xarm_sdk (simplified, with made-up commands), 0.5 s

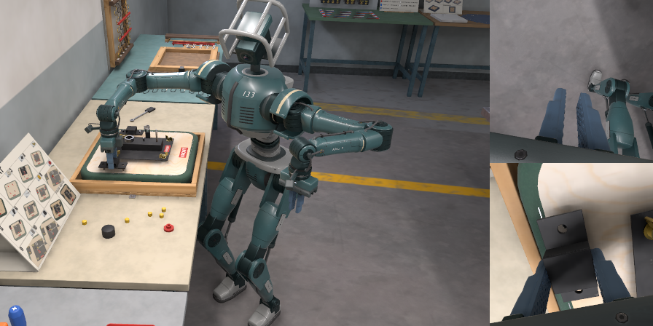R 507 -285 106, 1 1 -100, -71 -71 -1, 44. L 295 453 187, -1 -1 -100, 11 -99 1, 14. Base. Camera 1277 1165 1030, -63 -60 -50, -71 70 4
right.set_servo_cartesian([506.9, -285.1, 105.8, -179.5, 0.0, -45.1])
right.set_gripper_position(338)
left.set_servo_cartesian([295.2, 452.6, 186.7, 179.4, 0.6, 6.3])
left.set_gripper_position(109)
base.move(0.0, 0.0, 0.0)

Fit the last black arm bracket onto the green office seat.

right.set_servo_cartesian([505.5, -286.9, 86.7, -179.8, 0.3, -45.2])
right.set_gripper_position(260)
left.set_servo_cartesian([295.4, 452.8, 186.6, 179.4, 0.6, 6.3])
base.move(-0.1, -0.1, 0.0)
